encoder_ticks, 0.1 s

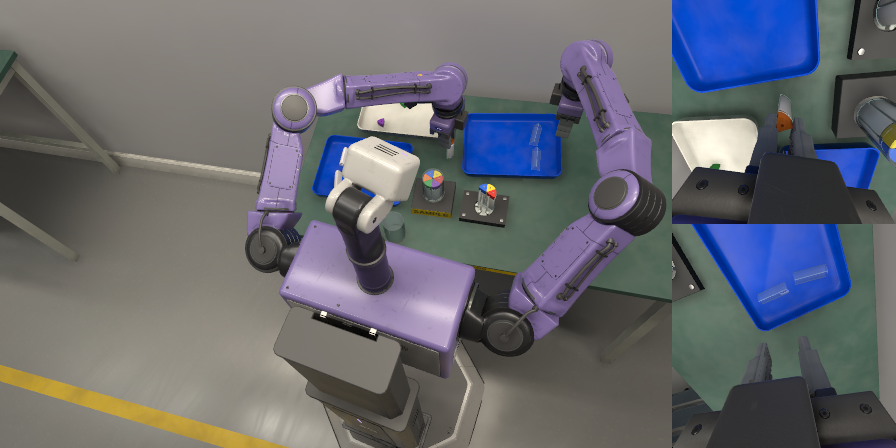R joints 136 28 38 75 -16 -97 -35, 585 -250 155, 0 0 -100, 100 -3 0, 34. L joints 120 12 64 82 -31 -92 -9, 519 7 94, 1 0 -100, -99 11 -1, 18. Torso joints 591. Base. Camera -252 -227 1257, 35 31 -88, 37 -91 -17
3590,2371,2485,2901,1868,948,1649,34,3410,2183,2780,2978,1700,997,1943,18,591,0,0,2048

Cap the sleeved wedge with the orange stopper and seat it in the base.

3573,2376,2483,2849,1875,921,1621,34,3417,2174,2859,2969,1731,900,1780,9,592,0,0,2048
